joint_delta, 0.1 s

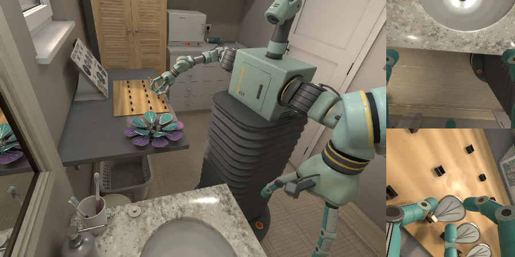R joints 107 125 -120 123 -133 45 -112, 300 -582 63, 68 -13 -72, 19 -92 35, 40, tips 0 -28 147, 25 14 147, -24 14 147. L joints 115 78 -88 104 -141 151 -101, 373 476 276, 0 0 -100, 40 -91 0, 142, tips 0 82 147, 71 -41 147, -71 -41 147. Torso joints 347. Base. Camera 720 564 645, -44 -69 -58, -87 48 9

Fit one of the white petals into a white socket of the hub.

R503497495497497498503501t500500500i500500500m501499500 B500500500
